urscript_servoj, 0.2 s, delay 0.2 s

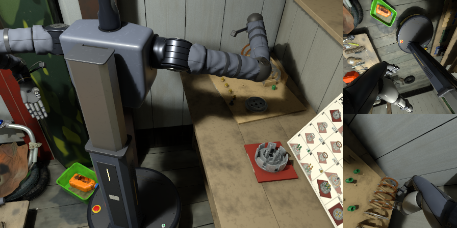R joints 47 64 -38 85 57 -55 -17, 633 -494 1005, 21 -37 -91, 92 39 6, 8, tips 15 30 125, 15 63 125, 6 44 74, -10 40 66, -22 39 59. L joints 75 122 -126 118 106 -81 37, 12 377 912, -63 -77 -9, -1 -11 99, 96, tips 15 12 123, 21 -106 124, 4 -106 125, -13 -107 122, -28 -104 102. Torso joints 732. Base. Camera -802 -437 1798, 70 19 -69, 25 -97 -1
servoj([0.8158, 1.1116, -0.6588, 1.4767, 0.9994, -0.9614, -0.2884]) # right
rq_move(233) # right
set_thumb([0.015, 0.030, 0.125]) # right
set_index([0.015, 0.063, 0.125]) # right
set_middle([0.006, 0.044, 0.074]) # right
set_ring([-0.010, 0.040, 0.066]) # right
set_little([-0.022, 0.039, 0.059]) # right
servoj([1.3101, 2.1353, -2.1992, 2.0643, 1.8427, -1.4186, 0.6452]) # left
rq_move(0) # left
set_thumb([0.015, 0.012, 0.123]) # left
set_index([0.021, -0.106, 0.124]) # left
set_middle([0.004, -0.106, 0.125]) # left
set_ring([-0.013, -0.107, 0.122]) # left
set_little([-0.028, -0.104, 0.102]) # left
set_torso([0.732])
set_base([0.000, 0.000, 0.0000])

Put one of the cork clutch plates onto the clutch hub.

servoj([0.7696, 1.0850, -0.6470, 1.3299, 1.1268, -0.8345, -0.4515]) # right
set_thumb([0.015, 0.030, 0.124]) # right
set_middle([0.006, 0.043, 0.074]) # right
set_little([-0.021, 0.039, 0.059]) # right
servoj([1.3103, 2.1349, -2.2003, 2.0626, 1.8431, -1.4184, 0.6434]) # left
set_base([0.000, 0.000, -0.0006])
